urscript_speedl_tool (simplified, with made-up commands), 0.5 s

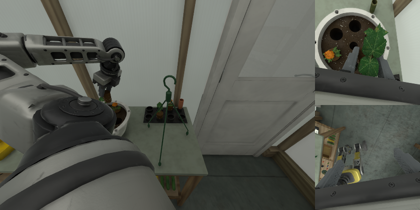R 434 8 -168, 0 100 0, 57 0 -82, 110. L -246 255 427, -47 87 17, 34 0 94, 37. Base. Head 55 38. Camera 1325, 0 62 79, 100 0 0

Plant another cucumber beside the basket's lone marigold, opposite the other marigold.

right: speedl(in_tool([0.000, 0.000, 0.000, 0.00, 0.00, 0.00]), a=5)
right: rq_move(0)
left: speedl(in_tool([0.077, -0.192, 0.075, 0.63, -0.01, -1.11]), a=5)
left: rq_move(173)
set_base([0.000, 0.000, 0.000])
set_head([0.00, 0.00])
